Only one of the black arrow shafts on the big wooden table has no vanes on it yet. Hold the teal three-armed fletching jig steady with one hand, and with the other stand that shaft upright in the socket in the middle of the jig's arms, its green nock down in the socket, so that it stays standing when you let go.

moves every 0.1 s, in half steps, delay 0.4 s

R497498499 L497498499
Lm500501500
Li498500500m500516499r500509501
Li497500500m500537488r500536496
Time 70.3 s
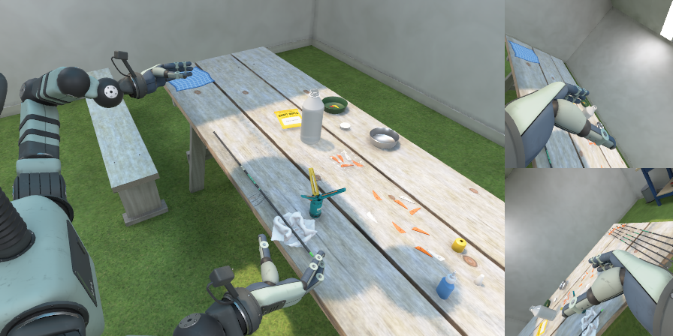C540 R509621336521499598595526480081t513490603i518589604m503590605r489590602e458634233 L450596460600497506505485401081t513510603i518411604m503411605r489410602e350608455

Li496500500m501547468r502554473
Li497500500m502536463r502545457
Lm501516472r502521462
Li499500500m501504488r501504480
Lm500502494
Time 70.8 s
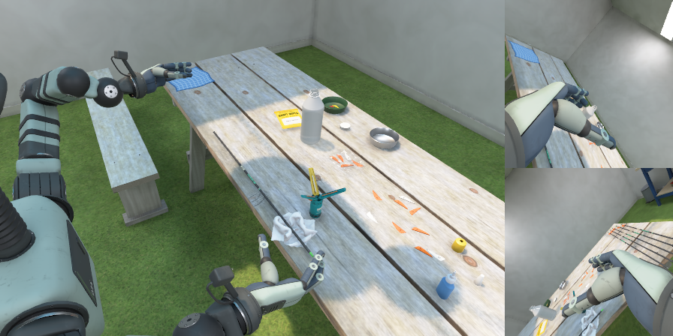C540 R509621336521499598595526480081t513490603i518589604m503590605r489590602e458634233 L450596460600497506505485401069t513510603i515411604m504447593r489446597e350608455

Lm500501496r500499495
L504510503504504503500t500497501i500503501m500500497r500499496
L511528508506510508500t500493501i500507501
L518546514508516512500t500491499i500510498
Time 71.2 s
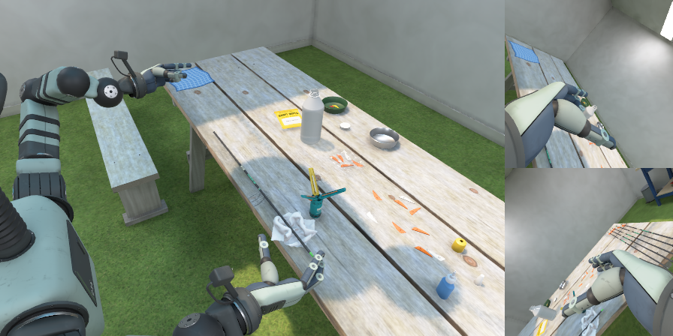C540 R509621336521499598595526480081t513490603i518589604m503590605r489590602e458634233 L450596460600497506505485401061t513511603i513411604m505463565r492467559e350608455

L524560517512522516500t500489494i500510493
L526568521516526519500t500489489i500510489
L528570522518528518500t500489488i500509489
L530572521518528518500t500490491i500509493
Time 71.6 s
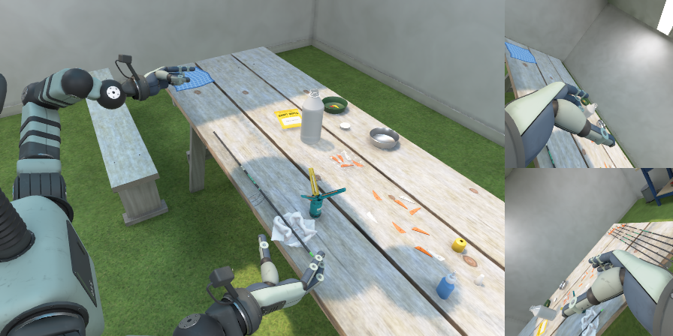C540 R509621336521499598595526480081t513490603i518589604m503590605r489590602e458634233 L453602461600503499499489401050t513504604i513419605m505463562r492466555e348615457

L530572521518528520500t501490496i501509497
L532570520518528520500t501490498i501510499
L532570520517528521500t501495500i501505500
L531572519517526521500i500505500
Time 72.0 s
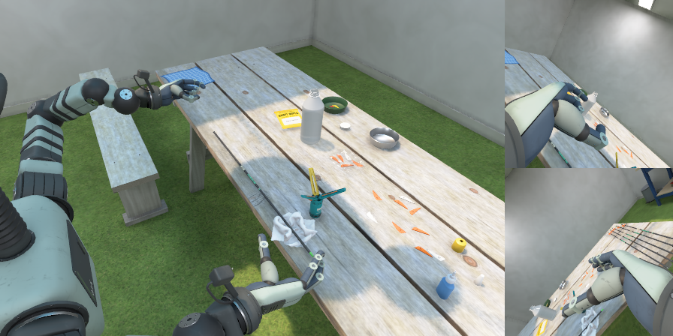C540 R509621336521499598595526480081t513490603i518589604m503590605r489590602e459634233 L459619465596519480480499402030t513490592i513432592m505463562r492466555e344629459

L533572518518526518500
L534572519518528518500i500502500
L534570519517528521500t500497500
L533570518517526521500t500498499i501503499
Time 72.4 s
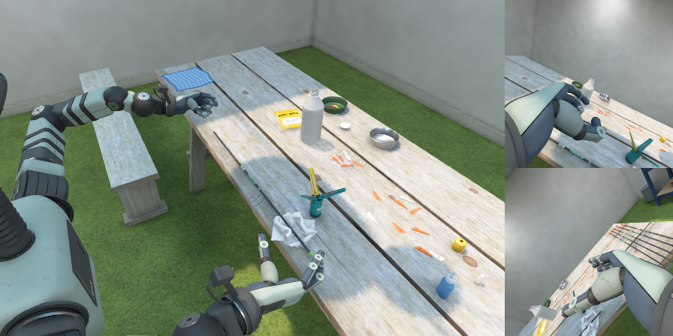C540 R509621336521499598595526480081t513490603i518589604m503590605r489590602e459634233 L466636469586537464460505409018t514482591i514440592m505463562r492466555e346630459

L533570518517526521500t500493497i501508496m500500498r500500498e562486508
L533572518517526521500t500499500i500500499m501500500r500501500e570488507
L535572517516526519500i499497501m500500501r500500501
L535572517516526519500t500502501m500500501r500500501
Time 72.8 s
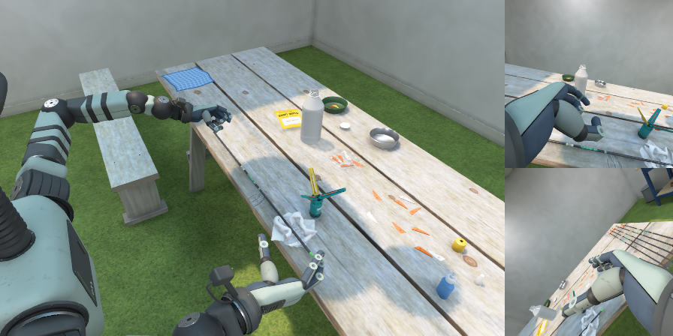C540 R509621336521499598595526480081t513490603i518589604m503590605r489590602e458634233 L474653473570554453440508420015t514480591i514443592m505463562r492466555e355626461

L535574517517526521500
L534572515516526519500
L533572513515524517500
L528572507511518515500
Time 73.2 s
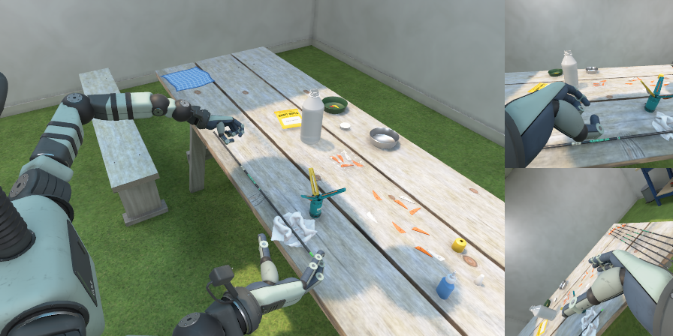C540 R509621336521499598595526480081t513490603i518589604m503590605r489590602e458634233 L481670477550569448424506435013t514479591i514443591m505463562r492466556e372623462

L522568496509512509500
L513556490504506505500
L506540488
L503522492
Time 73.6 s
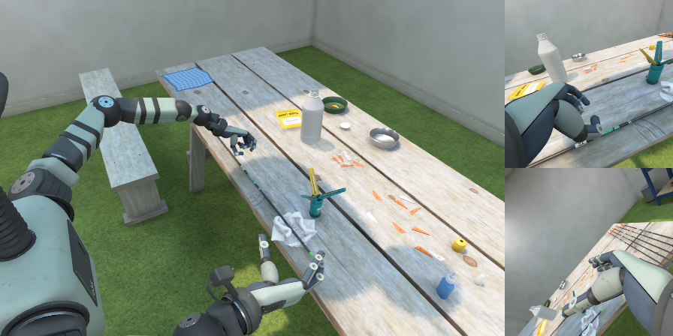C540 R509621336521499598595526480081t513490603i518589604m503590605r489590602e458634233 L487687480530580448413501451014t514479591i514442592m505463562r492466555e391627460

L500508496
hold
hold
hold
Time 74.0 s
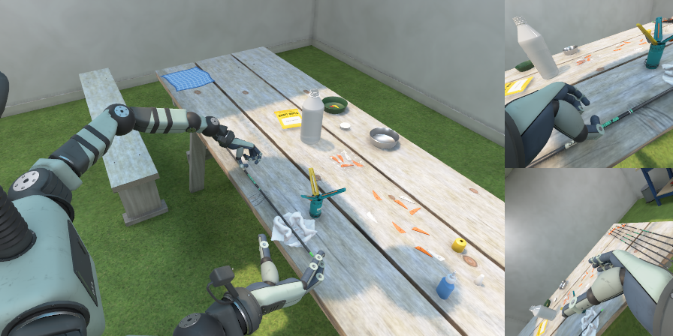C540 R509621336521499598595526480081t513490603i518589604m503590605r489590602e458634233 L489696478527582449412500453014t514479591i514442592m505463562r492466555e396632459

hold
hold
L496496497
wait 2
L497502499
L497516495
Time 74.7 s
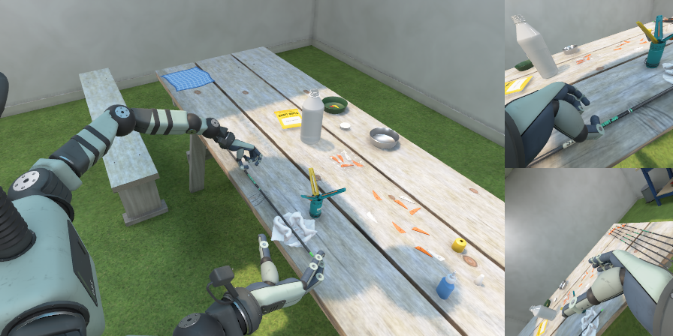C540 R509621336521499598595526480081t513490603i518589604m503590605r489590602e458634233 L489696478527582449412500453014t514479591i514442592m505463562r492466555e395631459

L496530491
L494538487500498500500
L495538489
L497534493
